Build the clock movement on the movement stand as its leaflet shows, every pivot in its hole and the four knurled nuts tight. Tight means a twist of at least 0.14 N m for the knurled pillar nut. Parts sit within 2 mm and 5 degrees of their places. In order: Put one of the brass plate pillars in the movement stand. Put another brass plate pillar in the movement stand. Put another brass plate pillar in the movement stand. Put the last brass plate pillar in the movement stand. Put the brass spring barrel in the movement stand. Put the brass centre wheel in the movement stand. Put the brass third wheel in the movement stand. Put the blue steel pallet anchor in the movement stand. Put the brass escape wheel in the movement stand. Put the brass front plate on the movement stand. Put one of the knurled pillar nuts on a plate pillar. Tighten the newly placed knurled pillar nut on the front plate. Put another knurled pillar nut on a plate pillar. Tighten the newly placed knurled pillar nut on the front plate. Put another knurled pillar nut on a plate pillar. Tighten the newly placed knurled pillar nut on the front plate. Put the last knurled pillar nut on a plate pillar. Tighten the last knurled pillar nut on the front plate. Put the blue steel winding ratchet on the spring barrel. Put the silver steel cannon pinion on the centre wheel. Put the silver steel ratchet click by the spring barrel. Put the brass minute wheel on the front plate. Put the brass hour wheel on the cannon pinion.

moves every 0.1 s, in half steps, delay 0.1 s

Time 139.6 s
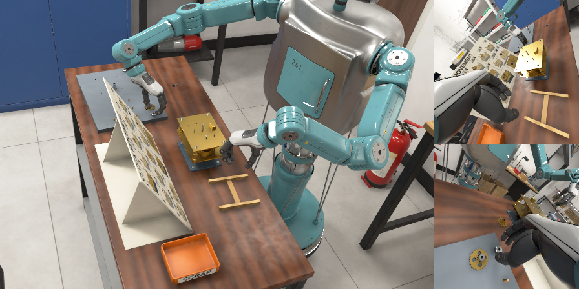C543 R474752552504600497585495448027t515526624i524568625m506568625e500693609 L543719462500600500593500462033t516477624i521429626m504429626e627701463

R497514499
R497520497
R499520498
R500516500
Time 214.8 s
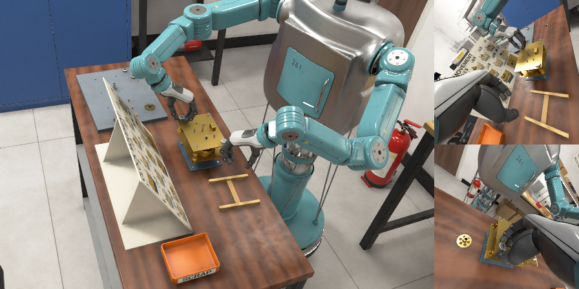C543 R500734522506600499599494511014t515532624i524562625m506561625e507679575 L543719462500600500593500463033t516477624i521429626m504429626e627701463

Rt500504500i500501500m500496500
R498500501501498502500t501502499i500499499m500499499
R498500501t501509497i499496499m500496498
R498500501501504502500t502515495i499492498m500493496
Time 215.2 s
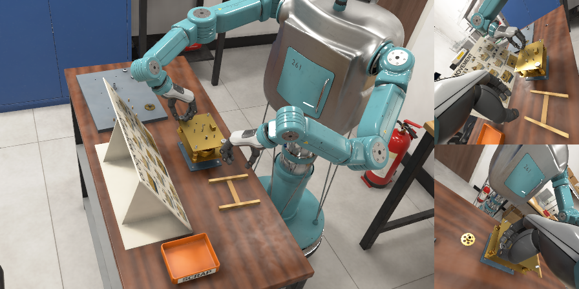C543 R500734522506600500598494517012t515534624i524561625m506560625e509679573 L543719462500600500593500462033t516477624i521429626m504429626e627701463

R498500501501520502500t502516495i499492498m499492496
R498500501500542500500t502513496i499494498
R499500503500568500500t502514495i498493497e457502589
R501500502500586500500
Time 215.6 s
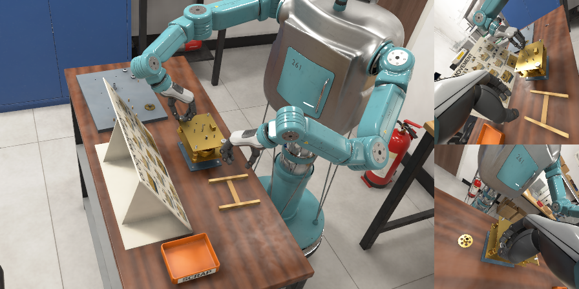C543 R499734522504600500599496488009t515536623i524560625m505559624e503679584 L543719462500600501593500462033t516477624i521429626m504429626e627701463

R501500502500596500500i498492497
R501500502497598499500t501513495e472496617
R501500502497600499500
R501500502497598499500
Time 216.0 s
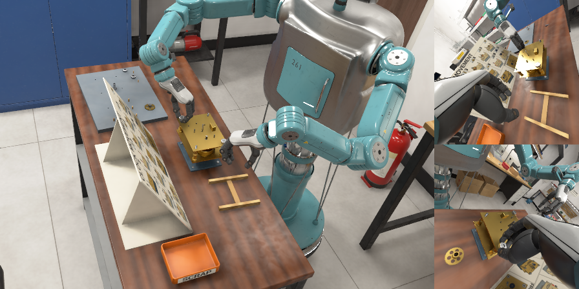C543 R499734523503600497568496427009t515536623i524560625m505559624e496678608 L543719462500600501593500462033t516477624i521429626m504429626e627701463

R501500502497588499500
R500500500497578499500e498466548
R500500500500574500500
R502500499500570500500e501492523
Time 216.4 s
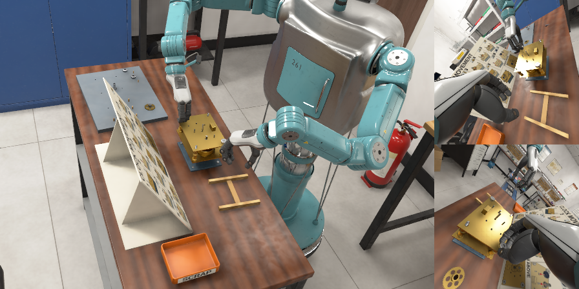C543 R500734523500600496515496401009t515536623i524560625m505558624e496672618 L543719462500600501593500462033t516477624i521429626m504429626e627701463

R502500499499570498500e503530514
R502502499499576498500e503548503
R502500499500588500500
R501500497498596501500
